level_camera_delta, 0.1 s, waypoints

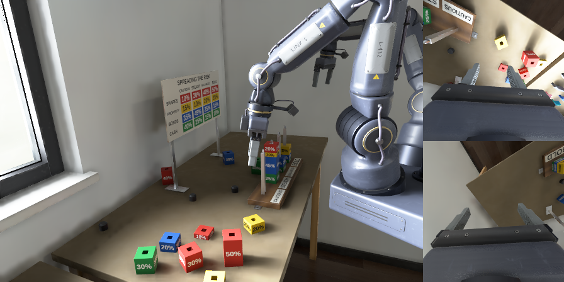R 527 169 1435, -11 99 13, -76 0 -65, 110. L 96 282 765, -17 99 3, -12 1 -99, 63. Base. Camera 493, -2 29 96, 100 6 0

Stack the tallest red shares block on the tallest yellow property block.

R500500500500500500500 L456504409499496495500 B500500500
